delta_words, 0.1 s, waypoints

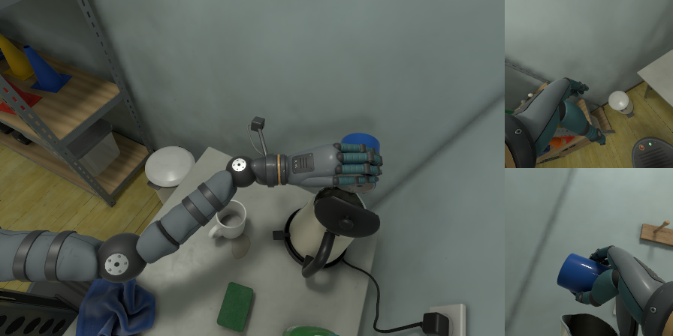R 228 393 273, 90 41 13, 43 -87 -23, 70, tips 15 6 124, 21 91 125, 4 92 125, -12 92 122, -28 93 108. L -456 206 386, 0 100 0, -44 0 -90, 96, tips 15 12 123, 21 -106 124, 4 -106 125, -13 -107 122, -28 -104 102. Camera 707, 6 84 55, 100 -7 0

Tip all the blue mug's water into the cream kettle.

R left 3 down 8 away 6 tipnear 11 ccw 4 tipleft 3 close 14t502547488i499474498m500485498r500494500l500497501 L right 0 tipaway 0
